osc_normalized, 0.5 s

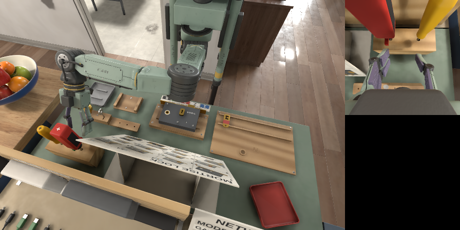R 723 -336 106, 57 1 -83, 1 -100 0, 65. Base. Camera 931 109 687, -51 -17 -84, -28 96 -2

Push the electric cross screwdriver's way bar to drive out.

[0.067, -0.004, -0.004, 0.000, 0.000, 0.000, -0.08, 0.000, 0.000, 0.000]
